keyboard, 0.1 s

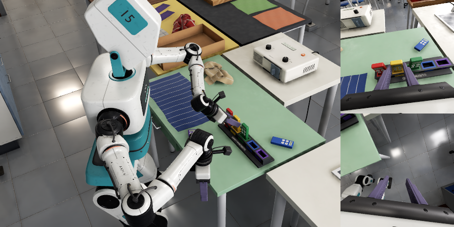R 28 1086 829, 0 100 0, -6 0 -100, 62. L 202 1169 1278, 63 72 28, 43 -2 -90, 39. Base. Camera 1999, -6 65 76, 100 9 0

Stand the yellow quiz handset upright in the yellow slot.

L> s1 x9
